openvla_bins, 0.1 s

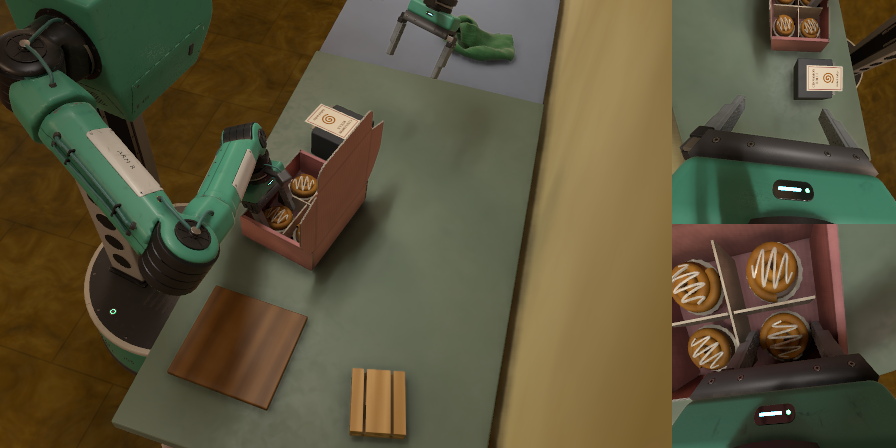R -128 -14 1371, 27 72 63, -52 67 -54, 78. L 172 -362 1373, -36 82 44, -77 -53 36, 110. Base. Camera 1113, 4 -61 -79

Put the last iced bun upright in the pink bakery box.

128 122 120 128 128 128 180 128 128 128 128 128 128 255 128 128 128
